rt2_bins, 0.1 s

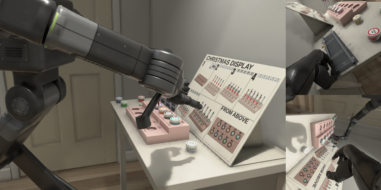R 533 -216 177, 71 50 -50, -58 81 0, 25, tips 15 19 125, 15 75 126, 6 43 74, -10 40 66, -21 39 59. L 465 459 21, 0 0 -100, -39 92 -1, 0, tips 17 -40 106, 19 -51 108, 7 -43 69, -10 -41 61, -21 -40 55. Base. Camera 488 -840 367, -13 96 -26, 99 13 0

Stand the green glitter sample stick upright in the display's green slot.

0 128 128 128 128 128 128 187 128 128 128 128 128 128 128 128 128 128 128 128 128 128 128 136 131 128 125 128 128 241 128 131 128 127 125 128 128 128 130 129 129 129 128 128 130 128 128 128
